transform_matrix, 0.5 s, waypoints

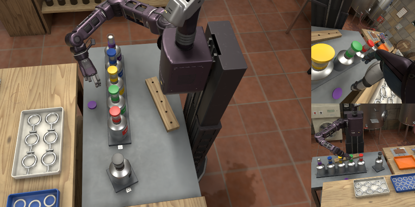R 414 -141 261, -1 0 -100, -44 90 0, 70, tips 13 -2 105, 20 81 106, 5 80 106, -8 34 55, -18 33 50. Base. Camera 250 628 1250, -9 -52 -85, -99 12 4
matrix: -0.896 -0.444 -0.008 0.414 -0.444 0.896 0.002 -0.141 0.006 0.005 -1.000 0.261; gripper: 0.070; thumb: 0.013 -0.002 0.105; index: 0.020 0.081 0.106; middle: 0.005 0.080 0.106; ring: -0.008 0.034 0.055; little: -0.018 0.033 0.050
base: 0.000 0.000 0.000

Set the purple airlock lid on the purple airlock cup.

matrix: -0.939 -0.344 -0.002 0.464 -0.344 0.939 -0.003 -0.154 0.003 -0.002 -1.000 0.070; middle: 0.005 0.081 0.106; ring: -0.008 0.033 0.055; little: -0.018 0.033 0.049
